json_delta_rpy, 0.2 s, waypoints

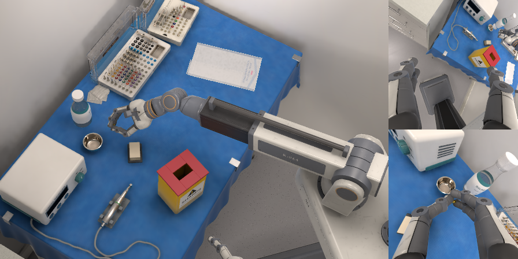R 632 -595 106, 75 -18 -64, 9 -93 37, 0, tips 0 -8 144, 12 3 144, -12 6 146. L 511 -10 350, 32 -44 -84, -32 -88 35, 126, tips 0 75 145, 12 -74 147, -12 -74 147. Camera 734 295 1682, -19 -45 -87, -96 28 7

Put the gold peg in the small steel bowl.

{"right": {"position": {"x": 45.4, "y": 1.5, "z": -12.1}, "rotation": {"roll": 0.5, "pitch": -1.1, "yaw": -3.0}, "thumb": {"thumb_x": 0.0, "thumb_y": 5.6, "thumb_z": -2.5}, "index": {"index_x": 0.0, "index_y": -1.5, "index_z": -0.7}, "middle": {"middle_x": 0.0, "middle_y": -6.4, "middle_z": -2.8}}, "left": {"position": {"x": -0.1, "y": 0.0, "z": 0.0}}}
